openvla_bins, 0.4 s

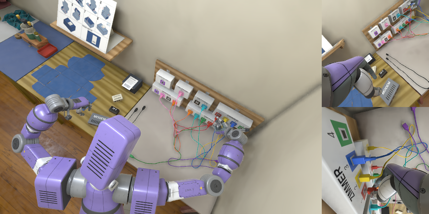R 357 78 1189, -28 -76 58, -17 63 75, 2, tips 14 34 125, 16 56 126, 7 45 62, -10 44 56. L -434 27 1082, -9 50 86, -66 61 -43, 15, tips 15 -25 124, 15 -68 125, 6 -43 75, -10 -40 67. Base. Camera 1251, 10 -50 -86

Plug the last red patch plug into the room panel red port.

132 122 128 128 128 128 0 129 131 126 129 125 126 128 128 128 128 128 128 128 128 128 128 128 128 42 128 128 128 128 128 128 128 128 128 128 128 128 128 128 128
